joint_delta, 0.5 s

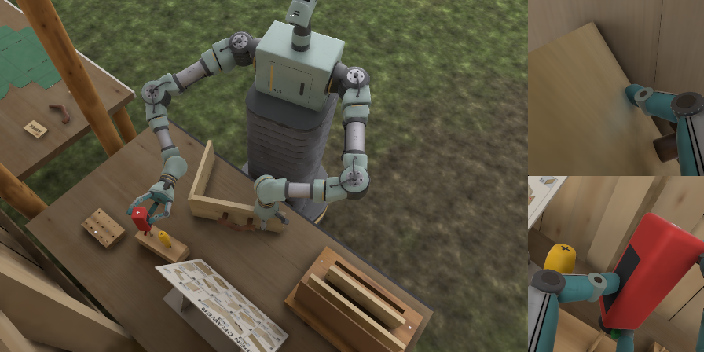R joints 69 45 -100 89 -29 -52 -126, 722 -250 959, 99 17 1, 17 -98 -8, 80, tips 0 -4 135, 60 46 147, -48 44 150. L joints 78 24 -96 96 -132 96 56, 491 86 820, 2 0 -100, 98 21 2, 11, tips 0 18 145, 5 -11 140, -5 -10 140. Torso joints 357. Base. Camera 1054 302 2141, -48 -20 -86, -41 91 2

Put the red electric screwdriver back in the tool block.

R482489502476474502521485t500528472i477471504m523465500 L485495497478507489486532t500457465i468526459m533526458 B500500500
